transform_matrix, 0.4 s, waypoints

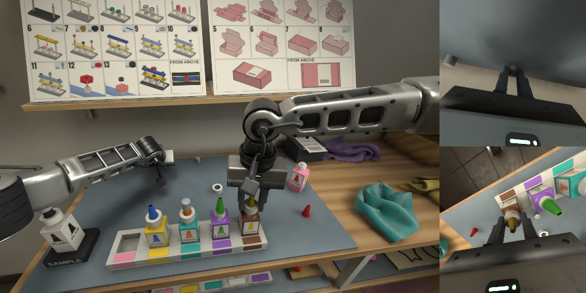R 396 -119 122, 0 0 -100, 21 98 0, 33. L 705 131 28, 67 0 -74, -1 100 0, 18. Base. Camera 129 -12 451, 84 -11 -53, -13 -99 0
right matrix: -0.978 0.209 0.001 0.396 0.209 0.978 -0.003 -0.119 -0.001 -0.003 -1.000 0.122; gripper: 0.033
left matrix: -0.743 -0.005 0.669 0.705 -0.005 1.000 0.002 0.131 -0.669 -0.002 -0.743 0.028; gripper: 0.018
base: 0.000 0.000 0.000

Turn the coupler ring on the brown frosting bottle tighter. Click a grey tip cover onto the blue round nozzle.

right matrix: -0.388 0.921 -0.002 0.397 0.921 0.388 -0.002 -0.119 -0.001 -0.003 -1.000 0.121; gripper: 0.026
left matrix: -0.742 0.088 0.664 0.655 0.064 0.996 -0.060 0.128 -0.667 -0.002 -0.745 0.066; gripper: 0.011
